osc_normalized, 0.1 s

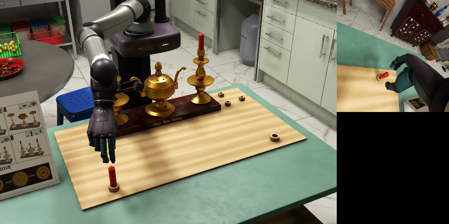R 752 -330 137, -1 1 -100, 92 -40 -1, 46, tips 15 16 125, 24 77 126, 6 77 125, -10 41 66, -21 39 60. Base. Camera 1680 -517 809, -80 32 -50, 39 92 -3

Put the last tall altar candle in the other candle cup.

[0.004, -0.004, -0.005, 0.000, 0.000, 0.000, 0.04, 0.000, 0.000, 0.000, 0.000, 0.000, 0.000, 0.000, 0.000, 0.000, 0.000, 0.000, 0.000, 0.000, 0.000, 0.000, 0.000, 0.000, 0.000]
